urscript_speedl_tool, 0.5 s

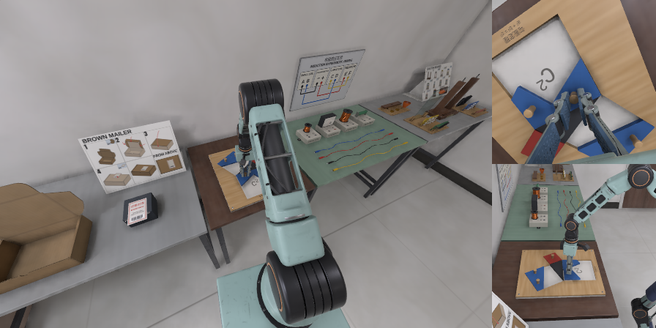R -4 709 610, 0 100 0, -99 0 -15, 16. Base. Camera 752, 0 72 69, 100 0 0

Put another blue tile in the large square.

speedl(in_tool([-0.004, 0.004, 0.017, 0.00, 0.00, 0.00]), a=5)
rq_move(255)
set_base([0.000, 0.000, 0.000])
